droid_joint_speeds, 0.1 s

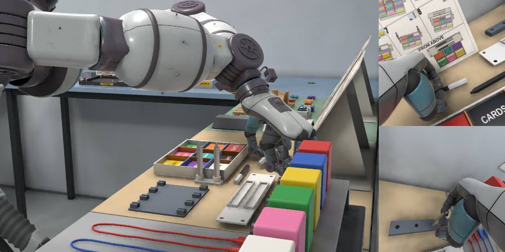R joints 143 38 -111 93 64 -77 90, 899 -204 73, 2 -2 -100, 86 -51 3, 0, tips 24 43 133, 27 71 135, 9 54 86. L joints -36 133 64 111 64 -52 76, 792 130 8, -2 -14 -99, -100 5 1, 0, tips 25 -44 132, 27 -70 135, 9 -54 87. Torso joints 292. Base. Camera 1042 -1148 406, -33 91 -23, 94 34 -2

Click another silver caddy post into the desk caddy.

[0.05, -0.05, 0.07, 0.06, 0.06, -0.08, -0.03, 1.00, 0.000, 0.000, 0.000, 0.004, -0.019, -0.003, 0.000, 0.000, -0.015, 0.27, -0.32, -0.06, 0.12, 0.48, 0.07, -0.74, 1.00, 0.001, -0.012, 0.000, 0.000, 0.000, 0.000, 0.001, 0.000, -0.019, 0.001, 0.000, 0.000, 0.00]
